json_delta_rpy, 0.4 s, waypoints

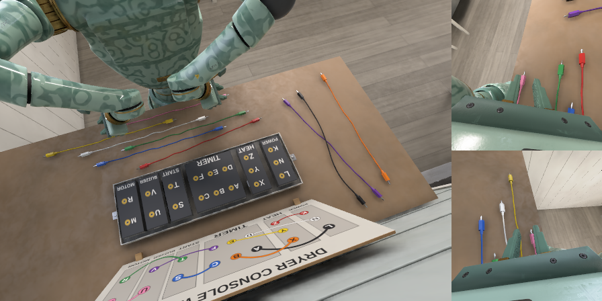R 340 -232 910, -27 -67 -69, -94 2 34, 26. L 339 182 909, -30 56 -77, 94 3 -34, 26. Base. Camera 790 62 1534, -35 10 -93, 31 95 -2

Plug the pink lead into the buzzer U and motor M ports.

{"right": {"position": {"x": -9.9, "y": 6.7, "z": -17.1}, "rotation": {"roll": -2.5, "pitch": 3.7, "yaw": 1.8}}, "left": {"position": {"x": -9.4, "y": 5.0, "z": -15.4}, "rotation": {"roll": 1.2, "pitch": 4.3, "yaw": -1.9}}, "base": {"forward": 0.2, "left": -0.2, "turn_left": 0.0}}
